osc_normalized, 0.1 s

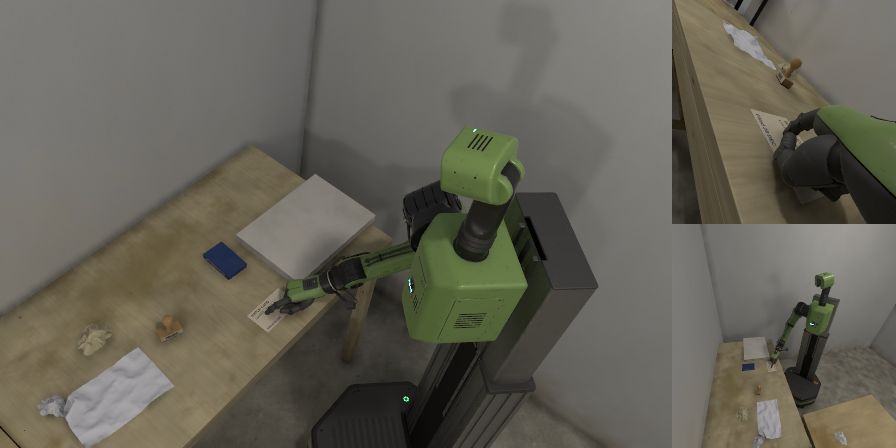R 338 -257 -13, 31 -2 -95, 95 4 31, 0, tips 33 78 94, 28 112 120, 6 40 64, -10 38 59. Camera 498 703 1498, -16 -64 -75, -99 12 12

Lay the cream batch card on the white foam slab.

[-0.047, 0.048, -0.004, 0.005, 0.001, 0.013, 1.00, 0.000, 0.000, 0.000, 0.000, 0.000, 0.000, 0.000, 0.000, 0.000, 0.000, 0.000, 0.000]
